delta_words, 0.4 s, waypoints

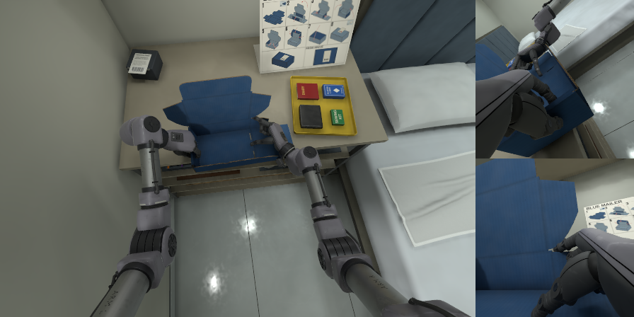R 65 733 402, -82 45 34, 4 -55 83, 65, tips 16 -5 125, 26 107 124, 5 44 74, -11 40 66, -27 37 60. L -173 715 290, 8 100 1, -99 8 -15, 0, tips 14 -42 124, 22 -65 124, 5 -45 63, -12 -43 56, -28 -40 51. Base. Head -9 69. Camera 1576, 0 93 36, 100 0 0

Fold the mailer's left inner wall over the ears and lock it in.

R left 1 down 4 near 2 tipaway 2 tipright 1 open 11t484490494i501507496m500500500r500500500l500500500 L right 3 down 5 tipnear 1 tipleft 5 open 1t507466481i498527487m500500500r500500500l500500500 B500500500 E501500
